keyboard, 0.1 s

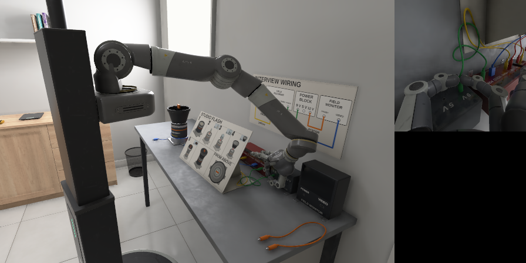R 333 540 910, -25 84 49, -28 -54 79, 0, tips 0 -14 157, 30 126 155, 0 9 160, -30 126 155. Base. Camera 579, 0 33 94, 100 -1 0

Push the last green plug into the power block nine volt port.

> a5 s2 thumb 0 -1 -1 middle 0 1 1
